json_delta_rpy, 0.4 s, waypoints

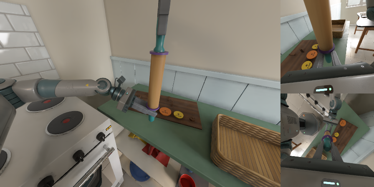R 483 -46 427, 1 1 -100, 100 -3 1, 29. L 485 -49 106, -13 -90 -42, -99 14 0, 26. Base. Head 2 31. Camera 145 4 411, 85 3 -52, 4 -100 0

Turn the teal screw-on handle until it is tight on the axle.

{"right": {"position": {"x": -0.5, "y": 0.4, "z": 0.3}, "rotation": {"roll": -0.1, "pitch": -0.1, "yaw": -16.7}, "grip": 0.12}, "left": {"position": {"x": 0.4, "y": 0.8, "z": 1.1}, "rotation": {"roll": -0.1, "pitch": 0.1, "yaw": 0.6}, "grip": 0.00}, "base": {"forward": 0.2, "left": -0.1, "turn_left": 0.0}}
